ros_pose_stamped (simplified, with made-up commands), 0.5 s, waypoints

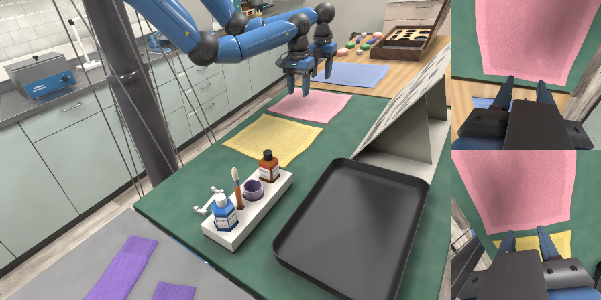R 511 80 94, 0 0 -100, 90 -43 0, 46. L 590 245 93, 0 0 -100, -90 43 0, 46. Base. Camera 569 -875 507, -31 77 -56, 95 27 -15
right_pose: {position: {x: 0.5111, y: 0.0801, z: 0.0940}, orientation: {x: 0.846, y: 0.533, z: 0.000, w: 0.000}}
right_gripper: {position: 0.0455}
left_pose: {position: {x: 0.5895, y: 0.2448, z: 0.0932}, orientation: {x: 0.533, y: -0.846, z: -0.001, w: 0.002}}
left_gripper: {position: 0.0464}
base: {forward: 0.0000, left: 0.0000, turn_left: 0.000}

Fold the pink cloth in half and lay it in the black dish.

right_pose: {position: {x: 0.5107, y: 0.0852, z: 0.0169}, orientation: {x: 0.839, y: 0.545, z: -0.001, w: 0.000}}
left_pose: {position: {x: 0.5851, y: 0.2527, z: 0.0160}, orientation: {x: 0.543, y: -0.840, z: 0.003, w: 0.001}}
